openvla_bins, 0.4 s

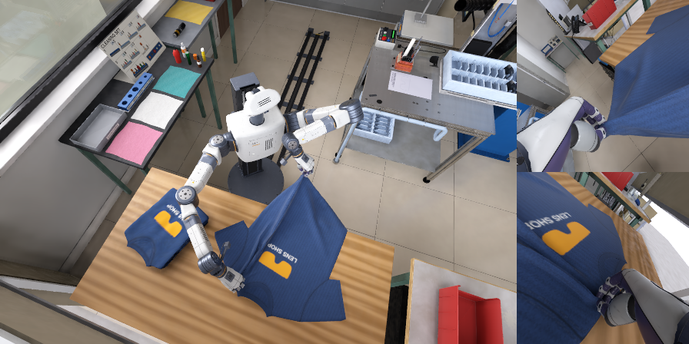R -103 502 1227, 1 48 88, 86 45 -26, 0, tips 17 47 120, 23 61 125, 4 60 124, -12 58 122, -28 60 110. L 234 7 1370, 0 48 88, -87 -44 24, 0, tips 13 -52 119, 19 -60 126, 3 -57 124, -12 -52 122, -28 -54 109. Base. Camera 1333, -1 -48 -88

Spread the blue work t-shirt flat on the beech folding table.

128 128 128 128 128 128 0 129 129 127 128 127 128 128 127 128 128 127 128 128 126 128 128 128 128 128 128 128 0 128 128 128 128 128 128 128 128 128 128 128 128 128 128 128 128 128 128
